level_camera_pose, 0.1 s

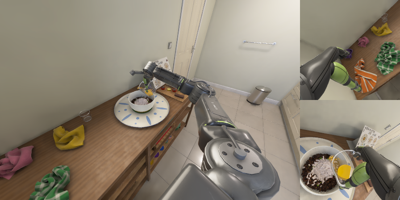R -27 380 674, -1 99 13, -11 -13 98, 96, tips 15 -6 124, 21 116 118, 4 106 126, -12 102 123, -28 101 104. L -510 146 -162, 0 100 0, 64 0 -77, 96, tips 15 12 123, 21 -106 124, 4 -106 125, -13 -107 122, -28 -104 102. Base. Head -40 37. Camera 614, 0 61 80, 100 0 0
R493595419499599513489487598096t500500500i500500500m500500500r500500500l500500500 L373536210500600500564500423096t500500500i500500500m500500500r500500500l500500500 B500500500 E500500

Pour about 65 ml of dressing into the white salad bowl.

R498596425509598516487485598088t498535502i498478507m502474500r501496501 L372536209
